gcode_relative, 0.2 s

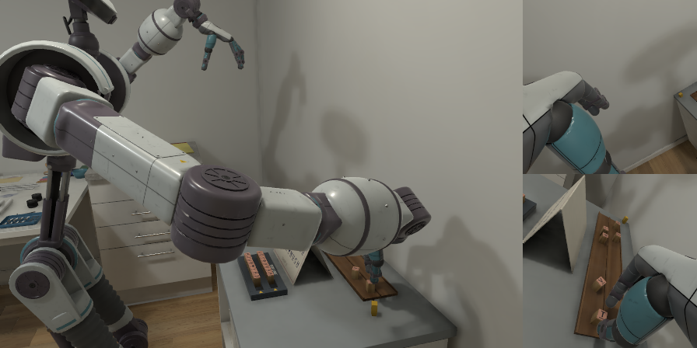R 736 -301 74, 0 3 -100, 25 97 3, 10, tips 22 36 154, 23 80 155, 9 54 93. L 480 463 584, 0 0 -100, -100 0 0, 119, tips 21 14 152, 30 -130 154, 6 -130 154. Base. Camera 278 -1092 619, 20 93 -30, 97 -22 -3

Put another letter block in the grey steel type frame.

T1 G91 G1 X1.2 Y1.7 Z-1.3 A0.0 B0.0 C0.0 S11.0
